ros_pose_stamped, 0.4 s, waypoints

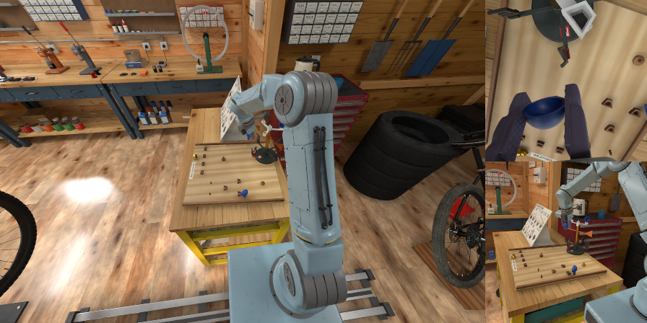R 621 60 217, 17 -30 -94, -90 -44 -2, 36. Base. Camera 19 176 709, 67 -8 -74, -11 -99 0
pose: {position: {x: 0.6207, y: 0.0604, z: 0.2170}, orientation: {x: 0.836, y: -0.521, z: 0.152, w: 0.084}}
gripper: {position: 0.0362}
base: {forward: 0.0000, left: 0.0000, turn_left: 0.000}

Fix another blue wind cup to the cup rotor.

pose: {position: {x: 0.6838, y: 0.0023, z: 0.2599}, orientation: {x: 0.828, y: -0.535, z: 0.147, w: 0.082}}
gripper: {position: 0.0266}
base: {forward: 0.0000, left: -0.0002, turn_left: 0.000}
